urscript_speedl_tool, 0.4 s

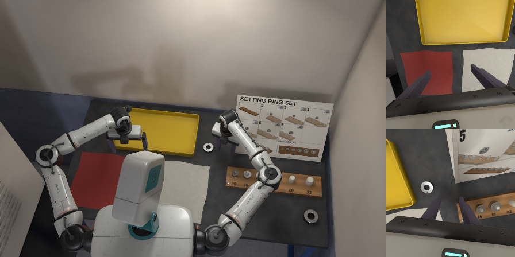R 121 1655 938, 0 100 -1, 89 -1 -46, 55. L -304 1569 898, 0 100 0, 100 0 -2, 128. Base. Camera 1739, -1 84 54, 100 2 0

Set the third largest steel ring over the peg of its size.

speedl(in_tool([0.024, -0.194, 0.019, 0.00, 0.00, 0.37]), a=5) # right
rq_move(120) # right
speedl(in_tool([0.000, 0.000, 0.000, 0.00, 0.00, 0.00]), a=5) # left
rq_move(0) # left
set_base([0.000, 0.000, 0.000])
